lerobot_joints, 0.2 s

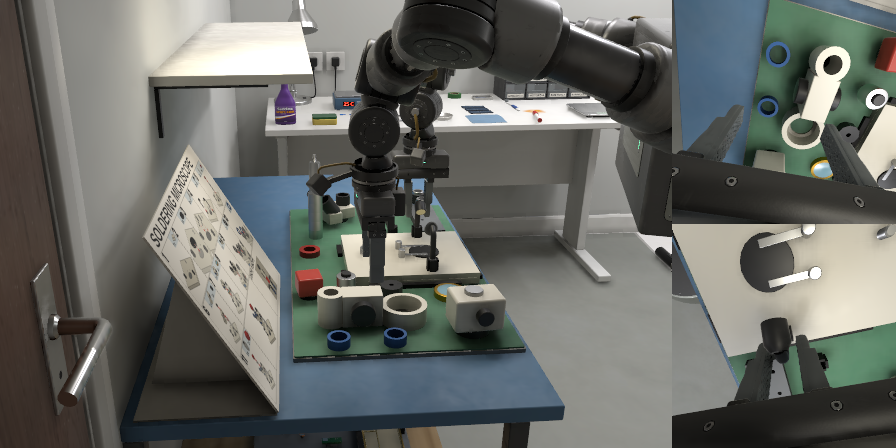R joints 103 20 -112 106 -68 7 66, 496 -141 868, -1 3 -100, 94 33 0, 26. L joints 117 29 -126 110 -62 15 8, 506 234 922, 0 0 -100, 34 -94 0, 81. Torso joints 678. Camera 304 1162 1360, 25 -89 -37, -96 -27 -1
{"right_j1.pos": 102.5, "right_j2.pos": 20.1, "right_j3.pos": -112.3, "right_j4.pos": 106.0, "right_j5.pos": -67.7, "right_j6.pos": 7.1, "right_j7.pos": 65.6, "right_grip.pos": 24, "left_j1.pos": 117.0, "left_j2.pos": 28.5, "left_j3.pos": -125.5, "left_j4.pos": 109.8, "left_j5.pos": -61.5, "left_j6.pos": 15.2, "left_j7.pos": 7.6, "left_grip.pos": 74, "t1.pos": 677.6}

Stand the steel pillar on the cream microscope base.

{"right_j1.pos": 107.0, "right_j2.pos": 21.0, "right_j3.pos": -109.7, "right_j4.pos": 107.4, "right_j5.pos": -70.6, "right_j6.pos": 11.9, "right_j7.pos": 66.3, "right_grip.pos": 24, "left_j1.pos": 117.0, "left_j2.pos": 28.5, "left_j3.pos": -125.5, "left_j4.pos": 109.8, "left_j5.pos": -61.5, "left_j6.pos": 15.2, "left_j7.pos": 7.6, "left_grip.pos": 74, "t1.pos": 677.6}
